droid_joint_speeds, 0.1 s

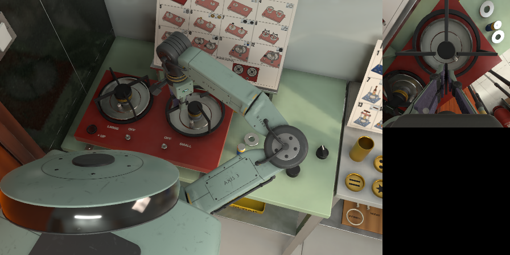R joints 51 111 -70 120 -62 95 -68, 588 100 932, 0 0 -100, -61 -80 0, 6. Torso joints 571. Base. Camera 32 -237 1918, 43 24 -87, 41 -91 -5

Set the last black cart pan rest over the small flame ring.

[-0.01, -0.02, -0.06, 0.02, -0.05, -0.04, 0.01, 1.00, -0.001, 0.000, 0.000, 0.00]
